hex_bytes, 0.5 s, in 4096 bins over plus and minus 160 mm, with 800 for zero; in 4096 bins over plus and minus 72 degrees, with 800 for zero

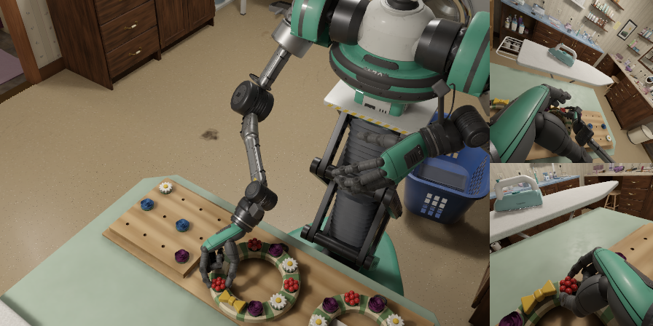R -52 975 631, 3 72 -69, -100 -1 -5, 16, tips 17 25 124, 17 68 125, 7 45 62, -10 43 56, -22 42 51. L 214 646 708, -74 44 51, 51 -12 85, 96, tips 15 12 123, 21 -106 124, 4 -106 125, -13 -107 122, -28 -104 102. Camera 1021, 1 69 73, 100 -1 0

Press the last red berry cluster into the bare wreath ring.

8448037B4800800800CBF7F764C8997D19A18A88008008008008008008008008008007FF800800800800000800800800800800800800800800800800800800800800
